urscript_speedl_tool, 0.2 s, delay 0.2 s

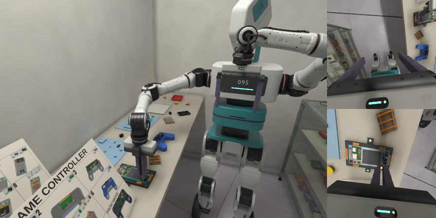R -100 561 618, 0 100 0, 95 0 -32, 8. L 281 263 656, 0 100 0, -91 0 41, 128. Base. Camera 611, 0 38 92, 100 1 0

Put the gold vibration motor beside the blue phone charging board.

speedl(in_tool([0.002, 0.000, 0.000, 0.00, 0.01, 0.05]), a=5) # right
rq_move(239) # right
speedl(in_tool([0.000, 0.000, 0.000, 0.00, 0.00, 0.00]), a=5) # left
rq_move(0) # left
set_base([0.000, 0.000, 0.00])
